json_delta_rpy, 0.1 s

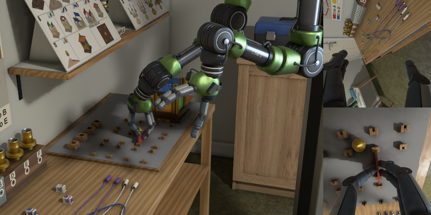R 563 15 42, -5 2 -100, -94 34 6, 0, tips 0 -8 146, 12 9 147, -12 9 147. L 461 420 272, 64 29 -71, -65 -29 -71, 126, tips 0 75 145, 12 -74 147, -12 -74 147. Base. Camera 544 1637 790, -3 -93 -37, -100 3 0

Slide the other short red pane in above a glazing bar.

{"right": {"thumb": {"thumb_x": 0.0, "thumb_y": 0.9, "thumb_z": 0.0}}}
